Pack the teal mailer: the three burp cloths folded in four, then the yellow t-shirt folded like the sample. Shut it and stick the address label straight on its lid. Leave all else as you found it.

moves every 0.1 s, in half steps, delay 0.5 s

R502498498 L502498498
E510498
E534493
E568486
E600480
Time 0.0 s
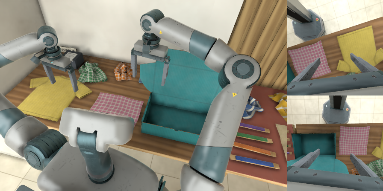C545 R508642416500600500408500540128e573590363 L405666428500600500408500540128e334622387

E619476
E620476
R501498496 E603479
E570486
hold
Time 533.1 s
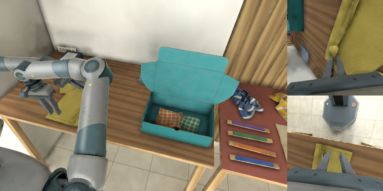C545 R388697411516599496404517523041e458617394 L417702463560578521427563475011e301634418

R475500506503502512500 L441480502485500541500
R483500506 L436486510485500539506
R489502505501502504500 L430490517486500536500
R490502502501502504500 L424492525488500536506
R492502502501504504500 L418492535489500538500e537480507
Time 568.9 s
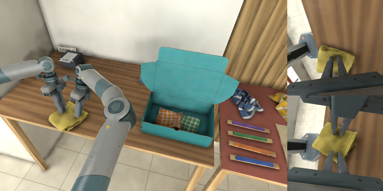C545 R417705416474594480526527593015e480635357 L395705422514594470526525593016e317640390

R506470523504500499500 L508470523504500499500
R507460519 L507460519
R505466511504500499500 L503464512
R503478503
hold
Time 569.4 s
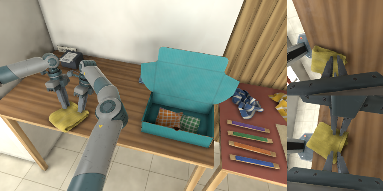C545 R419705424474594480526527593016e472637360 L397705430514594470526525593016e325641391

hold
L501498498
L501498498
R506492492504500499500 L500492494507502502504e500490498
R514478482509500496500 L501478487516506504500e486474495
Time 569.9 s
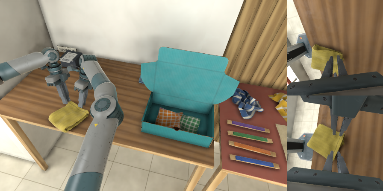C545 R420700427474595482526525593016e469635360 L398700433515595472526524593016e328639391

R526464471515500494503 L500466482526508506507e471460493
R533454459518498491500e578442466 L500458475531510507500e467454490
R538454455518498491500e581442459 L495460472533512508511
R542452453518498491500e578442456 L497464472531512509500
R545452450519498493500e577446454 L495472470531512509503
R549450447518498491500 L497478470531512509500
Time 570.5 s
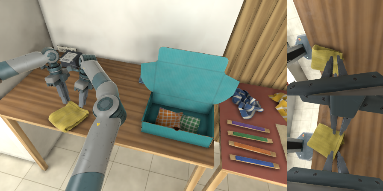C545 R421697425476596486527520594018e476631358 L398697432512597478528518594016e325635390

R552450444515498492503 L494484467532512506503
R555448441508498492500 L493490465531512499500
R560448436502498493503 L492496461529512491503
R565446430498498492500 L490500459528512487500
R572444425 L491500455527512485504
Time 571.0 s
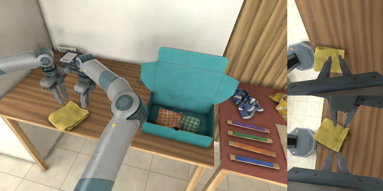C545 R430687416483598500526505596019e493617348 L397691426505600501536497593030e317625387

R577442419498498492500 L490500451527512485500
R582442416498498492503e563466431 L490500451527512485503e437504480
R582442414498498492500e560466427 L490500451527512485500
R582444414496500493500e558472426 L490502453527512485503
R580448416496500493500e554480429 L491504455527512485500
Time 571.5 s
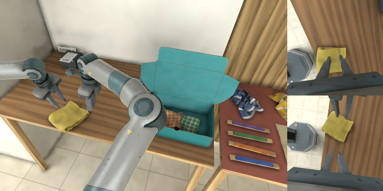C545 R443677403488599503525500597023e507608336 L395690419511597522543475587040e305623384

R579452419496500493504e553486429 L492506459525510486500
R577454421e551490430 L493506463519508487500
R576456424497500495500e548492428 L494510467516508488500
R574458426497500495500 L494514468514506490500
R574460426497500495503 L495520470514506490503
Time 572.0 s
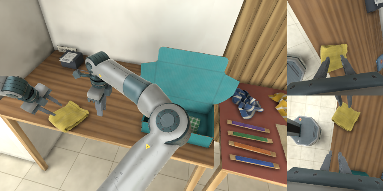C545 R460665385493600503525499597026e521602320 L393690409524588540546453575046e293624380

R572462426499498494500 L495526472512506491500
R572464426499500494500 L494530475512506491503
R572464426e536506429 L494532477512506491500
R561470438497500497500 L495528481513504493500
R539480459 L497518486
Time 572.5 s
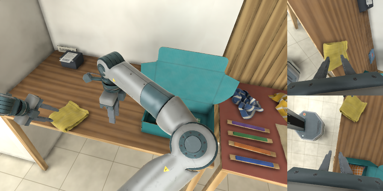C545 R476656370496600501524500597033e532600304 L392693402533580550545440566047e286629378

hold
hold
hold
hold
hold
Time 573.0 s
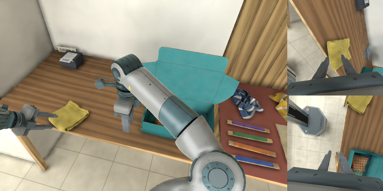C545 R490649356499600501524500597033e540602289 L391699398540573555544432559050e282638378

L500498498
R498498500 L498498499
R496498501
hold
L498498499
hold
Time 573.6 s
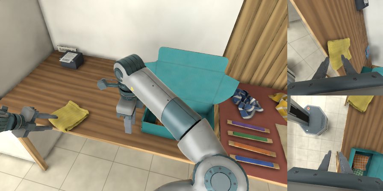C545 R491649356499600500524500597033e540602289 L391699398540573556544432558050e282638378

R500498498
hold
L500500498
L500508500500500498500
L502516501500500498497
L503522505
L503526505
L503526505
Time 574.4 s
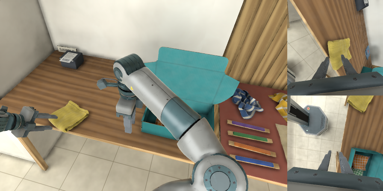C545 R490649356499600500524500597033e539602289 L391699398540573556544432558050e282638378

L505526505500500498493
L505518505
L503512503500500500494
L503504503500500500500
L502504501500500500494
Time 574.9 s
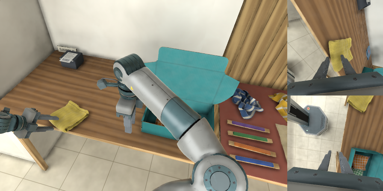C545 R490649356499600500524500597033e539602289 L392704399540573555543432559047e282642378

L500502502
L500502502500500500494
hold
L500500500500500500493
L502502500
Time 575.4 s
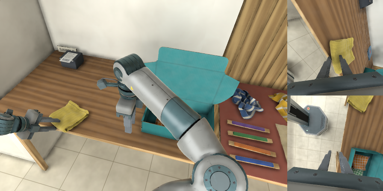C545 R490649356499600500524500597033e539602289 L393707400541573555543432559028e283644379

L502502501500500500492
L502502500500500500492
L500502500
hold
hold
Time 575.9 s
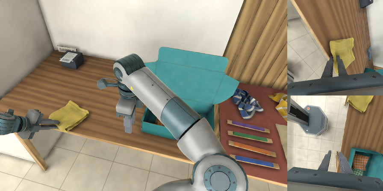C545 R490649356499600500524500597033e539602289 L393708400541573555543432559015e283644379

hold
hold
hold
L500488500499500502500
L500474500495500503500
L503462503493500506500e511454501
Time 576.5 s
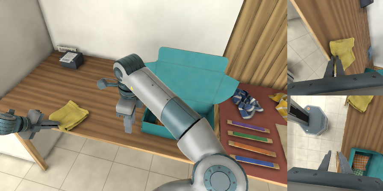C545 R490649356499600500524500597033e539602289 L393708401541573555543432559007e284645379

L503458503493500506500
L504456507492500508500
L506454509488500509500
L509450510484500512500
L509448512484500512500
L510446514484500512500
L512448514484500512500
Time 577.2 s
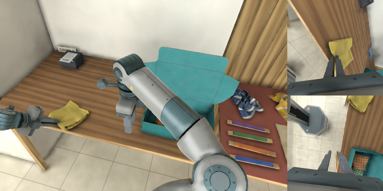C545 R490649356499600500524500597033e539602289 L393703401538576552545435562007e285637379

L513446517483500513500
L515446517481500513500
L515448521481500515500e549456506
L517448520479500515500e553458507
L518448522479500515500e560460508
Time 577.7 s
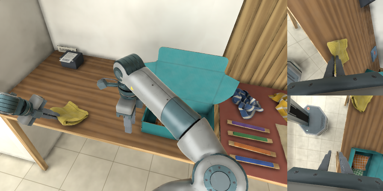C545 R490649356499600500524500597033e539602289 L395693404532584544550446568006e290626380

L518448522481500515500
L518450524481500515500
L518450524481500515500
L519452526481500515500
L518452524481500515500
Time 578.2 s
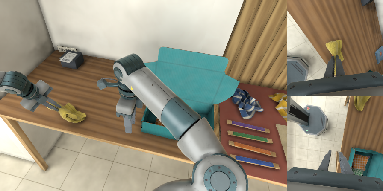C545 R490649356499600500524500597033e539602289 L399682409522593531555462575006e300616381

L516454523481500515500
L513456517481500513500
L509460512483500513500
L506464507488500509500
L503466505490500509500
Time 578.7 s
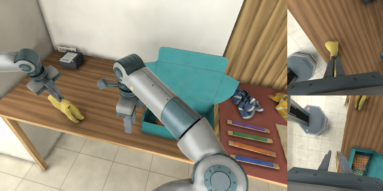C545 R490649356499600500524500597033e539602289 L403672414512598516558480579006e314611382

L500470502491500506500e538486497
L498478500
hold
hold
hold
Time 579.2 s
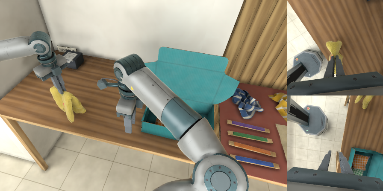C545 R490649356499600500524500597033e539602289 L406664418503600503559496580006e327608383

hold
hold
hold
L496500499
hold
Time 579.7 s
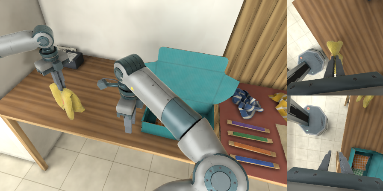C545 R490649356499600500524500597033e539602289 L406660418500600500560500580006e329606382

hold
L498498499
hold
hold
hold
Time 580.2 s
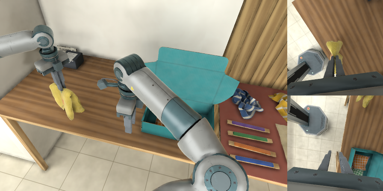C545 R490649356499600500524500597033e539602289 L406660418500600500560500580006e329607382

hold
hold
hold
hold
hold
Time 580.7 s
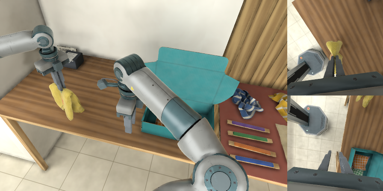C545 R490649356499600500524500597033e539602289 L406661418500600500560500580006e329607382

hold
hold
hold
hold
hold
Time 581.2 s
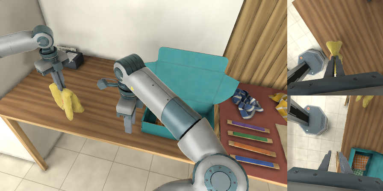C545 R490649356499600500524500597033e539602289 L406661418500600500560500580006e329607382

hold
L501490496500488500500
L506484492500474500500
L510478489500464500500
L512478489500462500500
L512476489500462500500
L512478489500462500500
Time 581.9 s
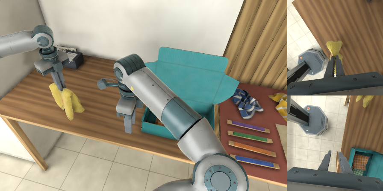C545 R490649356499600500524500597033e539602289 L406660418500600500558500581006e329606382

L511478487500462500500e520480491
L509480487500462500500e518478489
L509478487500462500500
L512478489500462500500
L512480489500462500500
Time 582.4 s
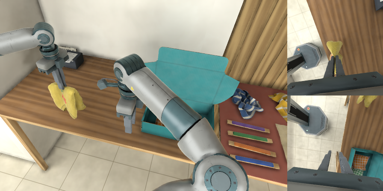C545 R490649356499600500524500597033e539602289 L409656416500600500535500594006e332603381

L513480486500462500500
L511480487500462500500
L511480487500462500500
L511482487500462500500
L513482486500462500500
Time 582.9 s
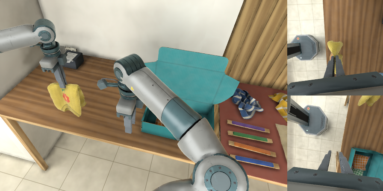C545 R490649356499600500524500597033e539602289 L411652414500600500508500600006e335599379

L513482486500462500500e520482489
L513482486500462500500e519482487
L511482487500462500500e517482487
L513484486500464500495e518488489
L513484486500464500500e518488489
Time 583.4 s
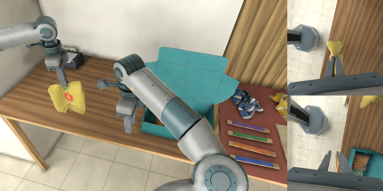C545 R490649356499600500524500597033e539602289 L415648411499600500477500597006e338596377

L513486486500464500500
L513486486500464500500
L513484485500464500500
L513484485500464500500
L513484485502464500500
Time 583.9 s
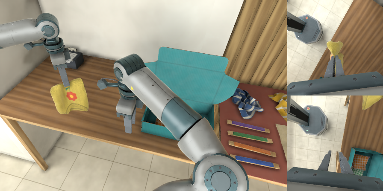C545 R490649356499600500524500597033e539601289 L418645409499600500454500589004e342591374

L513486486502464500500
L513488485500464498500e519486487
L513488485500462498500
L515486484500462500500
L515486484500464500500
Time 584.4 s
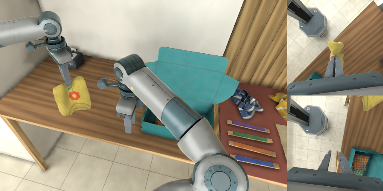C545 R490649356499600500524500597033e539601289 L421642407499600500432500574004e345589372

L515488484500464500500
L515488484500464500500
L515488484500464500500
L515488484500464500500
L513490485502464500500
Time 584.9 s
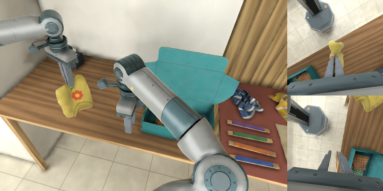C545 R490649356499600500524500597033e539602289 L424640404499600500415500553004e348585368

L509492487
L502496493500486500500
L499496496
hold
L498498499
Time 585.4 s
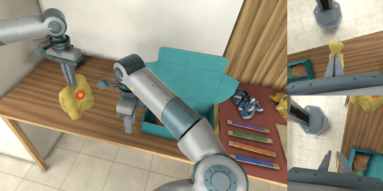C545 R490649356499600500524500597033e539602289 L428638401499600500404500529004e351583366

hold
hold
B501496500
B503490500
B506481500
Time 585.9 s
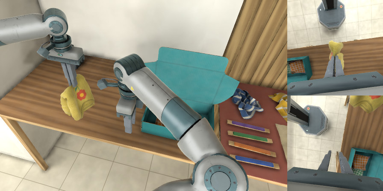C545 R490649356499600500524500597033e539602289 L429638400499600500403499523004e352583365

B508473500
B511465500
B513458500
B515451500
B516446501
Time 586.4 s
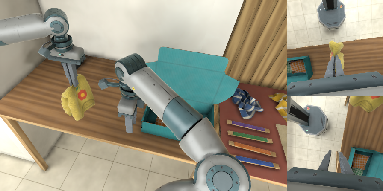C545 R494649356500600500524500597033e543602290 L432638400500600500403500523004e356583366

B518441501
B520437500
B521434500
B521432500
B521430501
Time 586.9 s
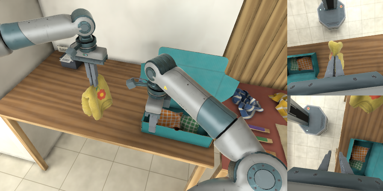C545 R518649358499600500524500597033e567602291 L457638402499600500403500523004e380583367

B521430501
B521431500
B520433500
B520436500
B519440500
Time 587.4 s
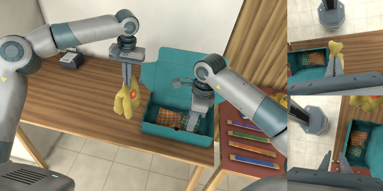C545 R555649360499600500524500597033e604602293 L493638404499600500403499523004e417583369

B517444500
B515449501
B513456501
B512463500
B509470500
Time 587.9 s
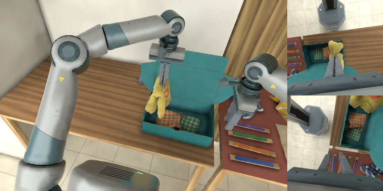C545 R591649362499600500524500597033e640602295 L529638406499600500403499523004e453583371

B507478500
B504487500
B502495500
hold
hold
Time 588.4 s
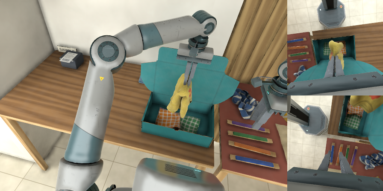C545 R614649363499600500524500597033e663601297 L552638407499600500403499523004e475582372

hold
hold
L500498498
hold
hold
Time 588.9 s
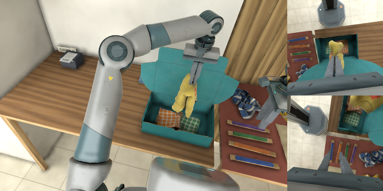C545 R617649364499600500523500597033e667601297 L555638408500600500403500523004e479582372

hold
hold
R498498499
hold
hold
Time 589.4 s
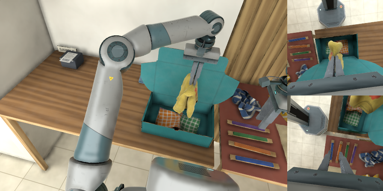C545 R618649364499600500524500597033e667602297 L556638407499600500403499523004e479583372

hold
hold
hold
hold
hold
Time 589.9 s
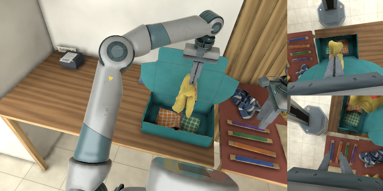C545 R617649364499600500524500597033e667602297 L556638407499600500403499523004e479583372

hold
hold
hold
hold
hold
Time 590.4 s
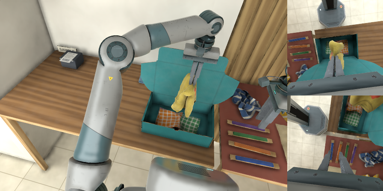C545 R617649364499600500523500597033e667602297 L556638408499600500403499523004e479583372

hold
hold
hold
hold
hold
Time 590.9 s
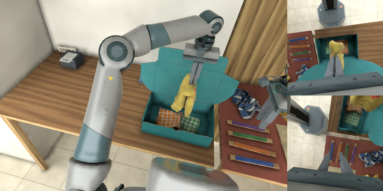C545 R617649364499600500523500597033e667602297 L556638408499600500403499523004e479583372

hold
L503506497498500492500
L511512495497500486500
L515520494495500481500
L515522492495500479500
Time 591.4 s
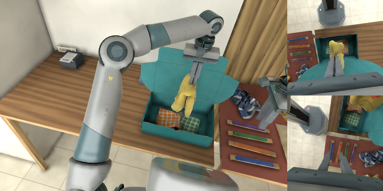C545 R617649364499600500523500597033e667602297 L555638408499600500403499523004e479583372

L515524492495500479500
L515524492495502479500
L513526495495502479500
L511530495495500479500
L509530496495500479500
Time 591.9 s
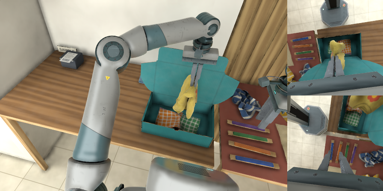C545 R617649364499600500523500597033e667602297 L558641407510599497403510523004e475585375

L507532494495500479500e460528520
L507532494495500479500
L507534494495500479500
L507536496495500479500
L505540497495500479500
